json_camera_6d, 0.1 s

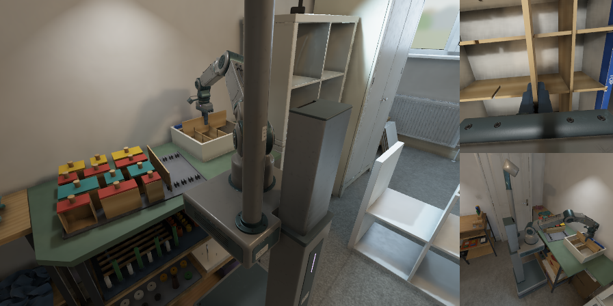R -146 -182 1362, 1 88 48, -65 -36 67, 5. Base. Camera 617, -2 -88 -48
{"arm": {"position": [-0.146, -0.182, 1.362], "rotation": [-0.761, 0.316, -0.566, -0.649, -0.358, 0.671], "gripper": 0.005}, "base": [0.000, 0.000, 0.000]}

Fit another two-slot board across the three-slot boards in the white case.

{"arm": {"position": [-0.144, -0.171, 1.368], "rotation": [-0.760, 0.329, -0.560, -0.649, -0.356, 0.672], "gripper": 0.000}, "base": [0.000, 0.000, 0.000]}
